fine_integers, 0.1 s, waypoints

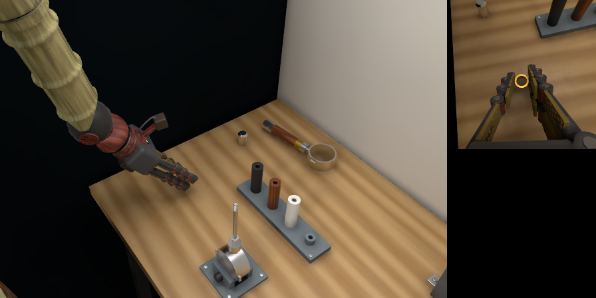R 619 24 50, 55 -28 -79, -46 -89 0, 24. Base. Camera 117 -488 805, 57 45 -69, 62 -78 0
61911,2357,5007,27563,-6705,9471,2381,0,0,0

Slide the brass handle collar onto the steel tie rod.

61385,1331,10775,27546,-6783,9410,1766,57,-3,0
